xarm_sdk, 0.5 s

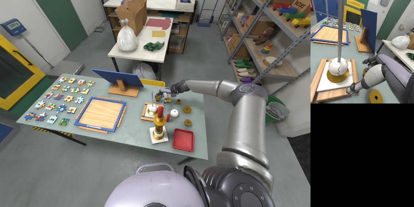R 533 -77 89, -31 39 -87, 79 62 0, 53, tips 12 -5 105, 12 84 105, 5 37 62, -8 34 55. Base. Head -5 57. Camera 121 -8 680, 55 -5 -84, -9 -100 0
arm.set_servo_cartesian([532.6, -76.8, 89.4, -180.0, -29.8, 128.1])
arm.set_gripper_position(559)
arm.move_thumb(12.5, -5.3, 104.6)
arm.move_index(12.2, 84.2, 105.3)
arm.move_middle(5.2, 36.5, 62.4)
arm.move_ring(-8.3, 33.7, 55.4)
base.move(0.0, 0.0, 0.0)
head.move(-5.2, 56.6)

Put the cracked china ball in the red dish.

arm.set_servo_cartesian([518.0, -50.6, 81.4, -179.9, -29.9, 137.7])
arm.set_gripper_position(556)
arm.move_thumb(12.6, -5.9, 104.3)
arm.move_index(12.2, 84.1, 105.4)
arm.move_middle(5.2, 36.8, 61.9)
arm.move_ring(-8.3, 33.7, 55.5)
base.move(-0.2, -0.1, 0.0)
head.move(-5.1, 56.4)
